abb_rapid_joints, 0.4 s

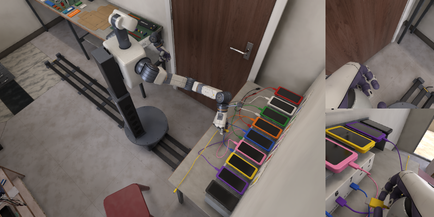R joints 47 13 71 96 -75 -83 70, 250 -731 905, 9 -36 -93, -93 -35 4, 5, tips 18 33 106, 18 60 108, 7 45 65, -10 43 58, -22 42 52. L joints 15 27 -27 126 52 -97 54, 365 63 841, -51 -44 -74, -86 21 46, 14, tips 17 -26 106, 17 -67 108, 7 -43 74, -10 -40 66, -21 -39 60. Torso joints 662. Base. Camera -317 -1032 2104, 26 48 -84, 79 -60 -10
T_ROB_R: MoveAbsJ [46.7,13.0,70.9,96.4,-74.8,-82.8,70.4], vmax, fine, tool0;
T_ROB_R: g_MoveTo 4.6;
T_ROB_R: Set_thumb [18.0,32.5,106.5];
T_ROB_R: Set_index [18.4,59.5,108.1];
T_ROB_R: Set_middle [6.7,44.7,65.2];
T_ROB_R: Set_ring [-10.0,42.5,57.6];
T_ROB_R: Set_little [-22.0,41.7,52.1];
T_ROB_L: MoveAbsJ [14.9,27.0,-27.0,126.3,52.0,-96.6,54.4], vmax, fine, tool0;
T_ROB_L: g_MoveTo 14.1;
T_ROB_L: Set_thumb [17.1,-26.2,106.2];
T_ROB_L: Set_index [17.2,-67.3,107.8];
T_ROB_L: Set_middle [6.5,-43.2,74.4];
T_ROB_L: Set_ring [-9.7,-39.9,65.9];
T_ROB_L: Set_little [-21.3,-38.8,59.7];
Set_torso [661.9];
Set_base [0.0,0.0,0.0];

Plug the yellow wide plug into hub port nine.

T_ROB_R: MoveAbsJ [47.4,12.1,69.6,96.1,-75.1,-83.0,70.3], vmax, fine, tool0;
T_ROB_R: g_MoveTo 0.0;
T_ROB_R: Set_thumb [17.9,35.1,104.9];
T_ROB_R: Set_index [19.1,55.5,106.0];
T_ROB_R: Set_middle [6.8,44.7,64.7];
T_ROB_R: Set_little [-21.7,41.7,52.2];
T_ROB_L: g_MoveTo 14.5;
T_ROB_L: Set_thumb [17.1,-25.6,106.8];
T_ROB_L: Set_index [17.1,-67.2,107.9];
T_ROB_L: Set_middle [6.6,-43.3,74.6];
T_ROB_L: Set_little [-20.8,-38.8,59.1];
Set_base [0.0,-0.2,0.0];
